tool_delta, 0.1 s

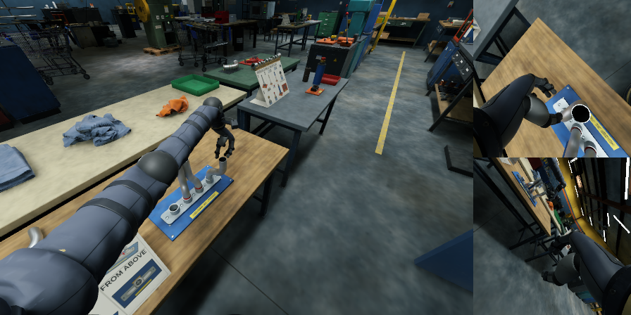R 646 456 17, 0 84 54, -74 -36 57, 44, tips 15 17 124, 24 76 126, 6 76 125, -10 41 66, -21 39 59. L -62 507 580, -28 91 -32, -63 -42 -65, 43, tips 15 -17 125, 24 -76 125, 6 -76 125, -10 -41 66, -21 -39 59. Base. Head 10 42. Camera 1449, 0 67 74, 100 0 0

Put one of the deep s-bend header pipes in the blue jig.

R500501500500500500499t500500500i500501500r500500500l500500500 L499509521494500500501t500500500m500500500r500500500l500500499
